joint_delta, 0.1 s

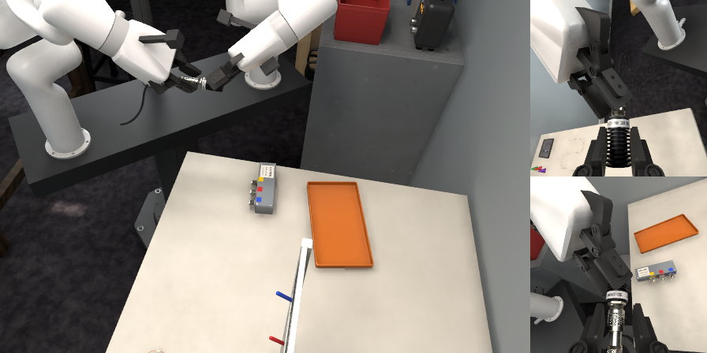R joints 24 -40 5 148 53 41 -44, 378 -57 296, 30 71 -64, 73 -60 -33, 30. L joints 14 -14 6 127 65 69 -155, 407 7 291, -13 -84 -53, -58 50 -65, 24. Camera 1081 -305 856, -53 35 -77, 51 86 4

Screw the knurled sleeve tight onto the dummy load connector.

R424426695548356362535500 L500499500501501500500476
